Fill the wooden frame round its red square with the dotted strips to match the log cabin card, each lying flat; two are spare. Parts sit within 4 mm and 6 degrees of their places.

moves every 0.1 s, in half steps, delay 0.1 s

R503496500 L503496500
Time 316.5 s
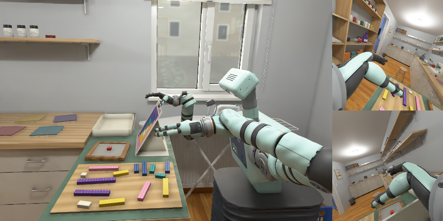C515 R480562530428519433432462562081t513490603i518589604m503590605e538627581 L498561418423534554561514578081t513510603i518411604m503411605e583556350

R504492501 L504492501
R504482501e504492495 L504484501e505480504
R506470502e510482490 L506472502e512460507
R507460500500500503500e514472488 L507460500500500503500e518442509
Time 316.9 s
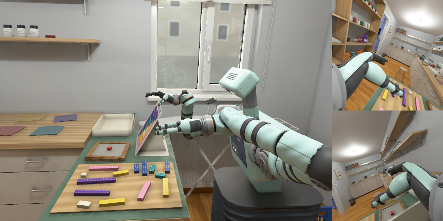C515 R480559530428519433432462562081t513490603i518589604m503590605e538624581 L498557418423534554561514578081t513510603i518411604m503411605e584552350

R507456500e514466488 L508454499e520434513
R504448501e508458486 L506446499e522428514
R503448500e506456485 L503448500e521426516
R500454500e511460488 L500456500e518428516
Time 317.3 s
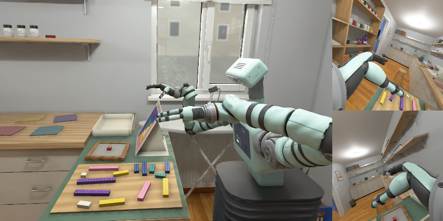C515 R481548530428518433432461562081t513490603i518589604m503590605e540615578 L499546418422533554561515578081t513510603i518411604m503411605e589537353

R502456501e511462488 L502456501e518430516
R502458501e511466488 L503458500e515434516
R503460500e513466490 L503458500e514436515
R503458500e511464488 L503458500e514434515
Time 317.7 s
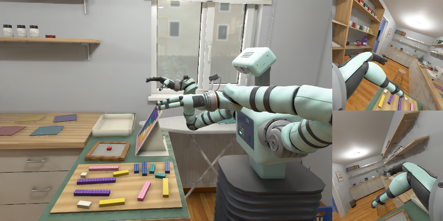C515 R481539529428518433432461562081t513490603i518589604m503590605e542606576 L499537418422533554561515578081t513510603i518411604m503411605e593522356

R502460501e513464490 L503460500e512434517
R502460501e512464491 L503460500e511438516
R502458501e508464489 L502458501e509440514
R500458500e507462488 L500458500e508440516
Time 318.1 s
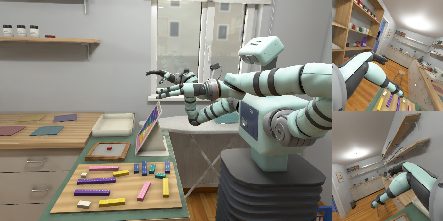C515 R481530530428518433432461562081t513490603i518589604m503590605e545598573 L499528418423533554561515578081t513510603i518411604m503411605e596509359

R500458500e508462489 L501458498e508442516
R502460501e508464489 L503460500e506444512
R502460501e508464489 L502458501e505446514
R502460501e506464489 L502458501e503446512
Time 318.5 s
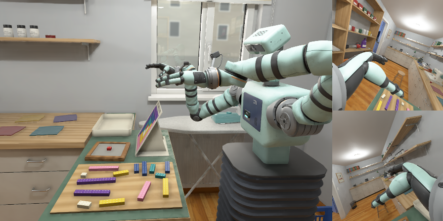C515 R481521530428519433432461562081t513490603i518589604m503590605e546589571 L498520418422533554561515578081t513510603i518411604m503411605e597496362

R502460501e505464486 L502460501498500499500e504448511
R500462500e505466486 L500462500e503450510
R500464500498500499500e506468485 L500464500e501452508
R503470500e509472484 L503470500501500498500e498452509
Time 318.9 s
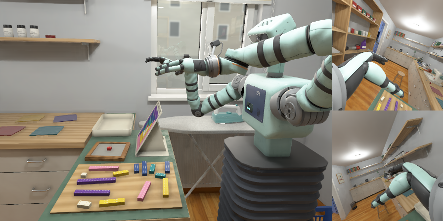C515 R480513530428519433432461562081t513490603i518589604m503590605e548582568 L498512418423534554561515578081t513510603i518411604m503411605e598485364

R503480500e511482486 L503480500e497462508
R502492501501500498500e505496486
hold
hold
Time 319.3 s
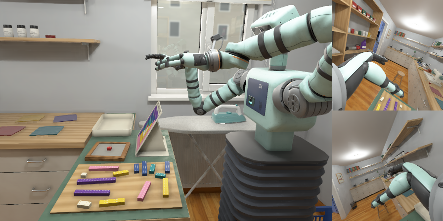C515 R480511530428519433432462562081t513490603i518589604m503590605e549580565 L498510418423534554561514578081t513510603i518411604m503411605e598480365

hold
R503494500
hold
B501500495
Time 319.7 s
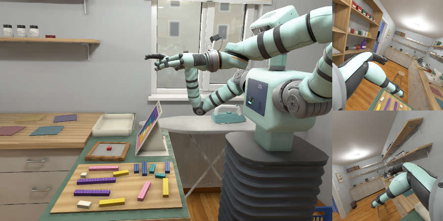C515 R480511530428520433432462562081t513490603i518589604m503590605e549580565 L498510418423534554561514578081t513510603i518411604m503411605e598480365

B502499486
B503499476
B504499467
L500496503 B506498457
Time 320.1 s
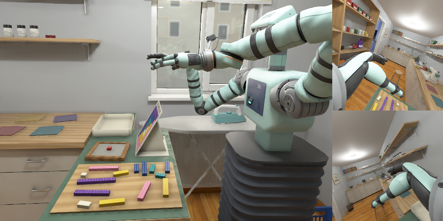C515 R483511539424520438436462567081t513490603i518589604m503590605e554580570 L493510426427534559566514574081t513510603i518411604m503411605e589480367

B507497448
B508497441
B509497435
B510497429
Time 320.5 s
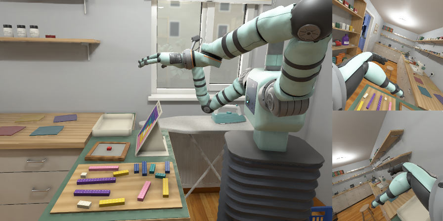C515 R492511562414520453449462577081t513490603i518589604m503590605e568580580 L482510449439534571578514561081t513510603i518411604m503411605e566480374

B510497425
B510496423
B510496422
B510496423
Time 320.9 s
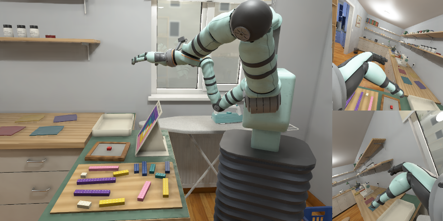C515 R511511589405520475469462587081t513490603i518589604m503590605e589580589 L474510482457534584590514540081t513510603i518411604m503411605e538480389

B510496425
B510497427
B509497432
B508497438
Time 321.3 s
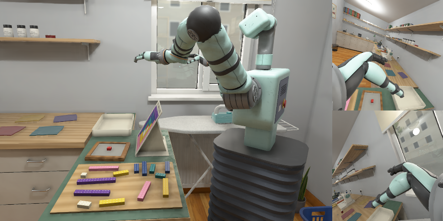C515 R534511610402520496489462592081t513490603i518589604m503590605e610580592 L474510514477534591597514519081t513510603i518411604m503411605e516480409

B508498446
B507498453
B505498462
B503499472
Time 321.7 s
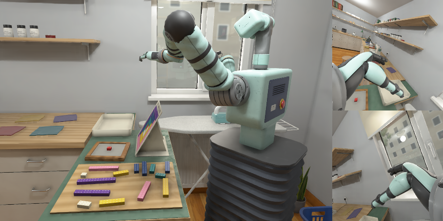C515 R551511621403520511503462592081t513490603i518589604m503590605e624580592 L478510535491534593599514505081t513510603i518411604m503411605e504480425

B502499483
B501500493
hold
hold
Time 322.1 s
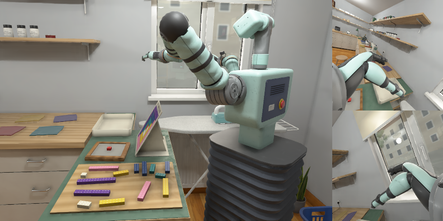C515 R556511623403519514506462592081t513490603i518589604m503590605e627580592 L480510539494534594599514502081t513510603i518411604m503411605e502480428

hold
hold
hold
hold
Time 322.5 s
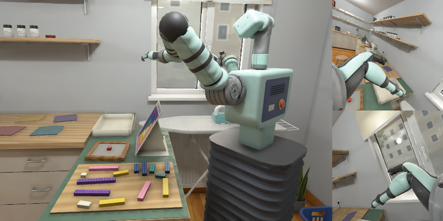C515 R555511623403520514506462592081t513490603i518589604m503590605e627580592 L480510539494534594599514502081t513510603i518411604m503411605e502480428

hold
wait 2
Li499500500m500504500
Li498500500m500524497
Li496500500m501545480
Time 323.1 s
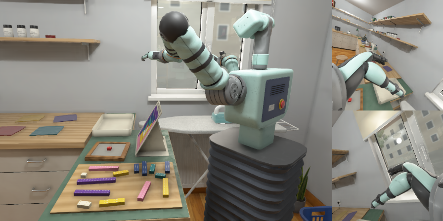C515 R555511623403519514506462592081t513490603i518589604m503590605e627580592 L480510539493534594599514502081t513510603i517411604m503413605e502480428

Li496500500m501545466
Lm501527462
Lm500509478
Lm501502490
